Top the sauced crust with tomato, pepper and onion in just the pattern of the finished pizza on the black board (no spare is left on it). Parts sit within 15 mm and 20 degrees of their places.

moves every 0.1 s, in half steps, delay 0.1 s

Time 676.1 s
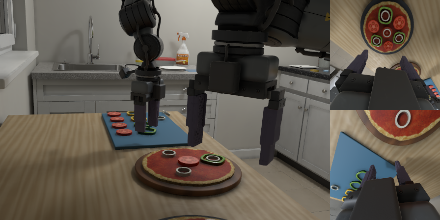C514 R489566472500600500453500412057e480449529 L524540358500600500417500556094e609505369

R440506580500510500500e518482557
R447510569500510500500e516488541
R458516556501508502500
R474518532501504502500
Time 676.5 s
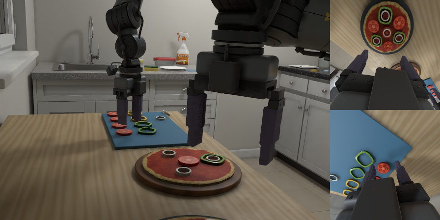C514 R476567489501600500446500416057e483445541 L524540358500600500417500556094e609505369

R490518515
R497512503
R500506500
R500502500
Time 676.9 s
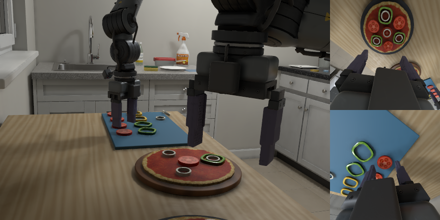C514 R472571494500600500445500417057e484446543 L524540358500600500417500556094e609505369

hold
hold
R502514501
R502526501
